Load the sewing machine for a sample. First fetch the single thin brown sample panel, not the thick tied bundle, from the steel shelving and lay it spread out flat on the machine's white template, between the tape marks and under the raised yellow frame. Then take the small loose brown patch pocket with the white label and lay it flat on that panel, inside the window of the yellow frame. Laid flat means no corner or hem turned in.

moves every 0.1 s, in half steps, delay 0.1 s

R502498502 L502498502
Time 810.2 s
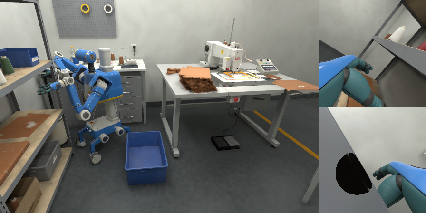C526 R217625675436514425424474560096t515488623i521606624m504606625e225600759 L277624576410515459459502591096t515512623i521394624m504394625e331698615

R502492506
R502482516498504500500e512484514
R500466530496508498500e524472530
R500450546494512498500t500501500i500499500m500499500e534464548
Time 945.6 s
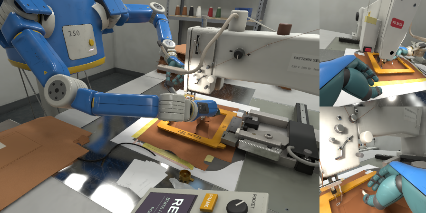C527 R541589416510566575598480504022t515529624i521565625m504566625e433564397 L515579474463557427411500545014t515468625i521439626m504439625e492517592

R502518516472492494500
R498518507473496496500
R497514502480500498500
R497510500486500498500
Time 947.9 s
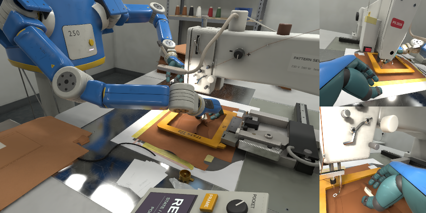C527 R544593418505580560598484513037t517522624i521573625m504576625e438559399 L515579474463557427411500545014t515468625i521439626m504439625e492517592

R501504502501500504500t496487500i500502500m500499500
R501504502t496482499i500507500m500504500
R500504500500500503500t496487499i500502500m499500500
R502504499500498503500t495484499i500506500m500505500
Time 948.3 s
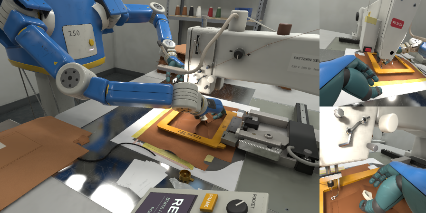C527 R546593419503580561598487513052t517512624i521578625m504579625e440557400 L515579474463557427411500545014t515468625i521439626m504439625e492517592

R502506499
R500504500500500503500
Rt494494499
Rt494496500
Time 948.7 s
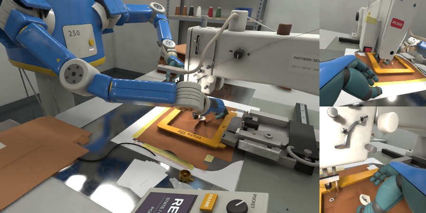C527 R547593419500580560598489514065t516503624i521583625m504583625e442555401 L515579474463557427411500545014t515468625i521439626m504439625e492517592

Rt495499500
R495506497t495500500
Rt495501499
Rt494502500
R496504498502500499500t497504500i500499500m500499500
R495498497506500498500t498506500
R493492495510498497500t499506500i500496500m500496500
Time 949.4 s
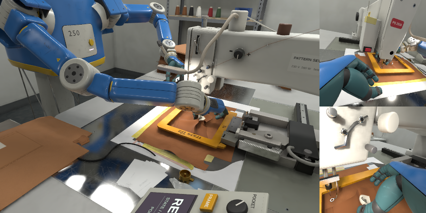C527 R546593419500580560598489514063t516505624i521583625m504583625e442555401 L515579474463557427411500545014t515468625i521439626m504439625e492517592

R492480493520498497500t499506500
R488470492527502499500t500506500i500497500m500497500
R482470481528514503500t500501500i499500500m500499500
R475480469525526509500t500504500i500497500m500498500
